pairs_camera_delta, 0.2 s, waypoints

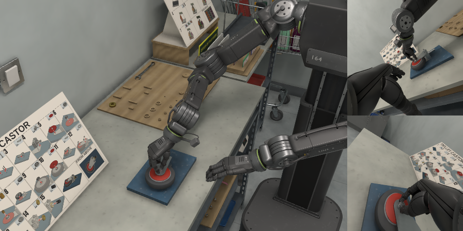R -45 173 1198, 0 79 61, -90 26 -35, 0, tips 7 31 105, 19 47 106, 5 37 58, -8 34 52, -18 34 47. L 152 189 1103, -29 74 61, 95 30 9, 81, tips 13 10 103, 18 -89 104, 3 -90 105, -11 -90 102, -24 -88 86. Base. Camera 938, 0 -79 -61

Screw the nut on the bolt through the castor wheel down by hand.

R: position x=+0 y=+0 z=+0 thumb thumb_x=+11 thumb_y=+12 thumb_z=-4 index index_x=-2 index_y=-12 index_z=-5 middle middle_x=+0 middle_y=+0 middle_z=+0 ring ring_x=+0 ring_y=+0 ring_z=+0 little little_x=+0 little_y=+0 little_z=+0 | L: position x=+0 y=+0 z=+0 | base forward=+0 left=+0 turn_left=+0.0
